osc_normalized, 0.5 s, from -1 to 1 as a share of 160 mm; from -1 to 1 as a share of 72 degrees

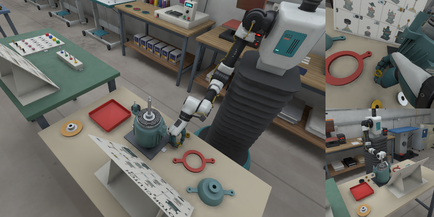R 521 -284 17, 17 28 -95, 87 -50 1, 19, tips 15 29 124, 24 63 125, 6 63 125, -10 42 56, -22 42 51. Base. Camera 1012 -185 770, -64 -28 -71, -47 88 8

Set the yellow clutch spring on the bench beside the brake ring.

[0.022, 0.028, 0.168, 0.000, 0.000, 0.000, 0.41, 0.002, -0.036, 0.002, 0.001, 0.036, -0.005, 0.000, 0.038, 0.000, 0.001, -0.009, 0.011, -0.003, -0.005, 0.011, 0.000, 0.000, 0.000]
